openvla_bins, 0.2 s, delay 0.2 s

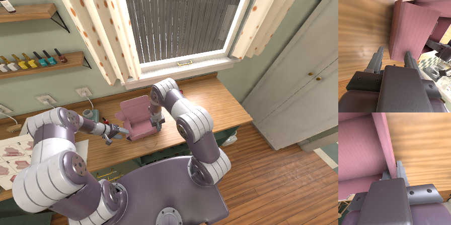R -76 108 894, 4 57 82, 92 -33 19, 14. L -302 147 793, 48 32 81, 79 -57 -24, 55. Base. Camera 813, 0 -58 -81

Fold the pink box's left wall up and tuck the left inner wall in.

128 128 128 128 128 128 13 132 127 129 128 128 128 149 128 128 128
